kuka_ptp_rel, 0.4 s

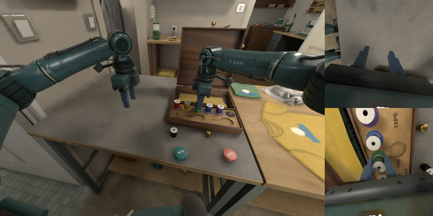R joints 104 6 -112 52 -65 83 132, 587 -51 65, 0 1 -100, -100 0 0, 26. L joints 93 45 -77 94 93 -106 -41, 485 229 115, 0 1 -100, 100 -1 0, 49. Torso joints 253. Base. Head 12 38. Camera 114 18 394, 77 16 -61, 21 -98 0

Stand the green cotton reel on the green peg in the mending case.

R: PTP_REL {A1 -0.94, A2 0.01, A3 -0.33, A4 0.27, A5 -0.45, A6 -1.04, A7 0.19}
R: GRIP(23.6)
